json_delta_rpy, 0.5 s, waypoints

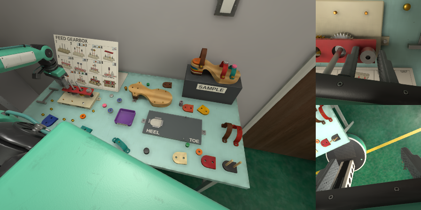R 495 -412 522, 0 0 -100, 0 -100 0, 110. L 406 786 78, 0 0 -100, -9 100 0, 33. Base. Head 27 52. Camera 120 35 660, 55 28 -79, 46 -89 0

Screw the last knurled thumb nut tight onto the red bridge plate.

{"right": {"position": {"x": -0.1, "y": 0.1, "z": 0.1}}, "left": {"position": {"x": 0.3, "y": -0.2, "z": 0.2}, "rotation": {"roll": -0.1, "pitch": 0.1, "yaw": -11.9}, "grip": 0.13}, "base": {"forward": -0.1, "left": -0.1, "turn_left": 0.0}, "head": {"pan": -0.1, "tilt": 0.0}}
